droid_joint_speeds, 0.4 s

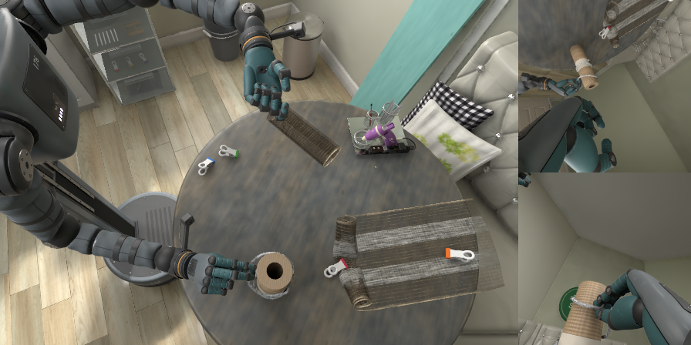R joints -14 1 27 94 16 40 4, 416 -404 949, 90 -41 -10, -1 -24 97, 0, tips 15 40 125, 26 50 126, 6 50 125, -10 43 56, -22 42 51. L joints 95 7 -99 50 1 50 -79, 548 -179 1197, 6 -88 48, 13 48 87, 9, tips 17 -30 106, 18 -64 108, 6 -43 74, -10 -41 66, -21 -39 60. Torso joints 748. Camera 413 -503 1595, 12 44 -89, 97 -26 0

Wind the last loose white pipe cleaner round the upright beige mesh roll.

[-0.06, -0.09, -0.04, 0.28, 0.75, -0.39, -0.04, 1.00, 0.000, 0.000, 0.000, 0.000, 0.000, 0.000, 0.000, 0.000, 0.000, 0.000, 0.000, 0.000, 0.000, 0.000, 0.000, 0.00, 0.00, 0.00, 0.00, 0.00, 0.00, 0.00, 0.91, 0.000, 0.000, 0.000, 0.000, 0.000, 0.000, 0.000, 0.000, 0.000, 0.000, 0.000, 0.000, 0.000, 0.000, 0.000, 0.001]
